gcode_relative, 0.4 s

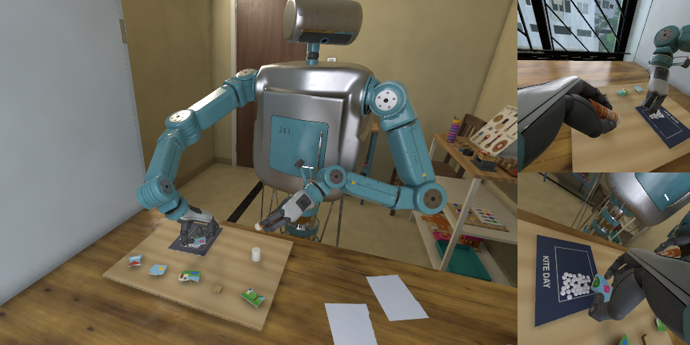R 460 -136 798, 0 1 -100, -88 47 1, 19, tips 16 22 107, 17 69 107, 6 44 67. L 364 31 877, 18 -72 -67, -97 -25 0, 16, tips 16 -30 124, 23 -61 125, 7 -61 125. Base. Camera 925 339 1299, -79 -48 -39, -53 85 3

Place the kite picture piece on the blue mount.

T1 G91 G1 X-6.1 Y-10.4 Z-0.1 A-0.1 B-0.2 C28.4 S17.2
T2 G91 G1 X0.0 Y0.0 Z0.0 A0.0 B0.0 C0.0 S0.8
